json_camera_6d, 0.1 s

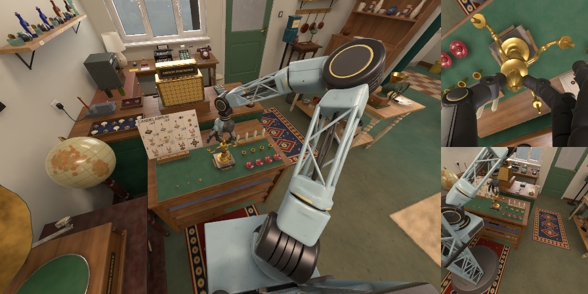R 23 -40 926, 0 66 75, -97 -20 17, 23, tips 0 -24 175, 30 98 175, 0 22 177, -30 99 175. Base. Head -8 49. Camera 909, 0 -66 -75
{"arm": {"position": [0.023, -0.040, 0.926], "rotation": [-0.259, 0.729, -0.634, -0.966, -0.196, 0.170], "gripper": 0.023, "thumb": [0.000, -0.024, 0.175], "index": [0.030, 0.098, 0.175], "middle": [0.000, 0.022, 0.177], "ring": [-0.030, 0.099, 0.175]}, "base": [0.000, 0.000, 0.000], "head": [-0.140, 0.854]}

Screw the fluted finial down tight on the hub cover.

{"arm": {"position": [0.023, -0.041, 0.925], "rotation": [-0.622, 0.593, -0.512, -0.783, -0.467, 0.411], "gripper": 0.008, "thumb": [0.000, -0.003, 0.166], "index": [0.030, 0.094, 0.177], "middle": [0.000, -0.009, 0.163], "ring": [-0.030, 0.098, 0.175]}, "base": [0.000, 0.000, 0.000], "head": [-0.142, 0.854]}
